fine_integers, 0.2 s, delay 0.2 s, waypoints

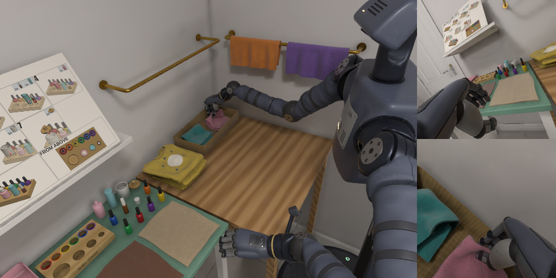R 656 -542 65, 15 -11 -98, 95 -25 18, 3, tips 20 32 125, 27 49 125, 4 49 126, -13 47 121, -28 49 110. L 414 252 101, 50 -22 -84, -86 -7 -50, 34, tips 15 -22 124, 21 -71 125, 4 -71 125, -12 -72 122, -28 -74 109. Base. Camera 315 762 858, 22 -79 -58, -97 -21 -8
65627,-54244,6532,23474,17937,795,269,1994,3173,12536,2720,4941,12547,388,4943,12591,-1255,4703,12137,-2766,4869,10958,41443,25229,10134,-20097,19898,-7846,3362,1500,-2229,12408,2076,-7097,12521,368,-7087,12504,-1242,-7175,12189,-2801,-7370,10889,0,0,0

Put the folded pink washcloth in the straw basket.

65985,-54620,6033,23521,17914,729,0,1792,5991,11473,1925,3544,11929,439,4261,12203,-1253,4689,12131,-2761,4865,10958,41456,25256,10225,-20026,19994,-7895,3374,1515,-2218,12407,2073,-7103,12519,371,-7094,12500,-1239,-7181,12185,-2799,-7388,10890,2,0,3
